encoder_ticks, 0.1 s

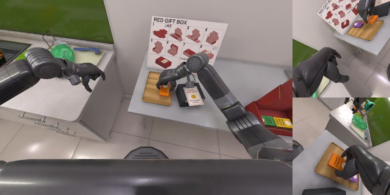R joints 35 28 -33 99 67 -83 -37, 440 -101 935, 0 0 -100, 22 98 0, 28, tips 15 17 124, 15 76 125, 6 44 66, -9 40 58, -21 40 53. L joints 50 69 -53 123 68 -60 17, 410 235 1014, 0 0 -100, -82 57 0, 47, tips 15 -5 125, 15 -89 125, 6 -44 74, -10 -40 66, -22 -39 59. Torso joints 377. Base. Head 0 58. Camera 61 1 1455, 53 0 -85, 0 -100 0
2450,2366,1668,3178,2805,1102,1626,28,15,17,124,15,76,125,6,44,66,-9,40,58,-21,40,53,2618,2830,1439,3450,2819,1362,2237,47,15,-5,125,15,-89,125,6,-44,74,-10,-40,66,-22,-39,59,377,0,0,2048,2048,2708

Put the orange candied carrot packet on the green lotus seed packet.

2451,2368,1670,3180,2806,1100,1630,14,16,31,122,16,63,123,6,45,63,-10,41,57,-21,40,52,2618,2830,1439,3451,2819,1362,2237,47,15,-5,125,15,-90,125,6,-44,74,-10,-40,66,-21,-39,59,377,0,0,2048,2048,2708
